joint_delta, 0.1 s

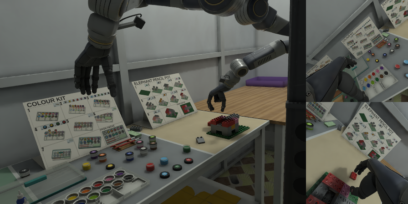R joints -48 -61 26 122 -11 -41 61, 262 -301 109, 0 0 -100, 97 -26 1, 44, tips 15 18 124, 24 76 125, 7 77 126, -10 40 65, -22 39 59. L joints -2 102 102 113 -68 -98 -128, 363 398 331, 0 0 -100, -95 30 0, 96, tips 15 12 123, 21 -106 124, 4 -106 125, -13 -107 122, -28 -104 102. Torso joints 732. Base. Camera -95 856 422, 53 -82 -21, -85 -52 -9

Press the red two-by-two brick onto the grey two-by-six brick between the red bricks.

R447531593425614533416501t500500500i500500500m500500500r500500500l500500499 L501500500501500499498500t500500500 B500500500
